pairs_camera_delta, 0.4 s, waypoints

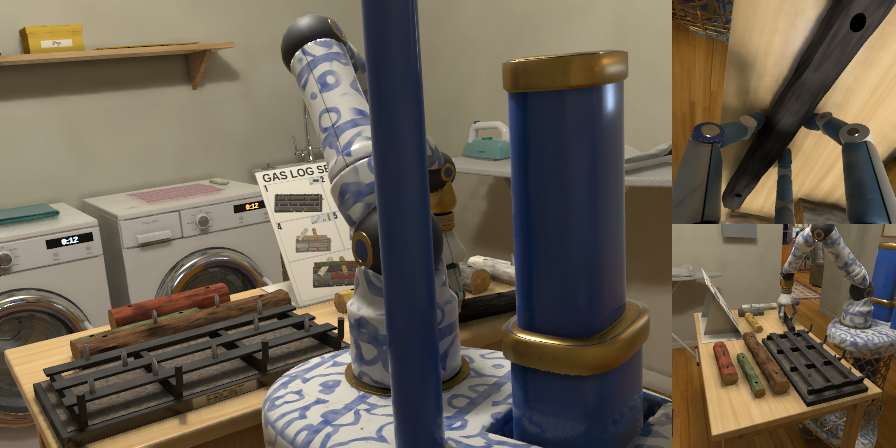R 192 155 1307, 9 98 19, -35 -15 93, 48, tips 0 -33 147, 27 17 147, -27 17 147. Base. Camera 452, -9 -98 -20

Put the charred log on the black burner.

position x=-8 y=-28 z=-7 grip=-20 thumb thumb_x=+0 thumb_y=+11 thumb_z=-3 index index_x=-8 index_y=-7 index_z=-4 middle middle_x=+8 middle_y=-8 middle_z=-4 | base forward=+0 left=+0 turn_left=+0.0
